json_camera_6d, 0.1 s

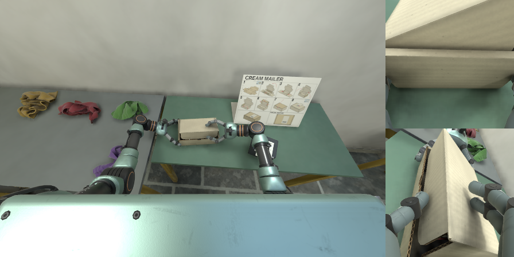R 89 13 706, -93 1 38, -2 -100 -1, 50, tips 0 -35 145, 12 31 147, -12 33 147. L -78 24 784, 88 23 41, 3 85 -53, 126, tips 0 82 141, 12 -79 142, -12 -77 144. Base. Head 0 58. Camera 713, 0 -53 -85
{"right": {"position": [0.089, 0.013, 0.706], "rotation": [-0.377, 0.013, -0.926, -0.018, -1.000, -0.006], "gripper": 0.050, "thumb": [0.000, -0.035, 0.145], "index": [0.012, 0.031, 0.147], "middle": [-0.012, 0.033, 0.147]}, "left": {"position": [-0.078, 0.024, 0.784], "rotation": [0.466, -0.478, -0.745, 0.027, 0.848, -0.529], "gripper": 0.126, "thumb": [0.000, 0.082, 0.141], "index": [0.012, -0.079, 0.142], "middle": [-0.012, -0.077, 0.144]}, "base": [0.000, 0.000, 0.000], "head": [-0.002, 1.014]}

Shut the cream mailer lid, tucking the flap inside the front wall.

{"right": {"position": [0.090, 0.016, 0.709], "rotation": [-0.382, -0.068, -0.922, 0.008, -0.997, 0.071], "gripper": 0.036, "thumb": [0.000, -0.031, 0.145], "index": [0.012, 0.031, 0.147], "middle": [-0.012, 0.030, 0.147]}, "left": {"position": [-0.078, 0.024, 0.785], "rotation": [0.467, -0.475, -0.746, 0.018, 0.848, -0.529], "gripper": 0.126, "thumb": [0.000, 0.047, 0.150], "index": [0.012, -0.055, 0.149], "middle": [-0.012, -0.043, 0.152]}, "base": [0.000, 0.000, 0.000], "head": [-0.002, 1.014]}
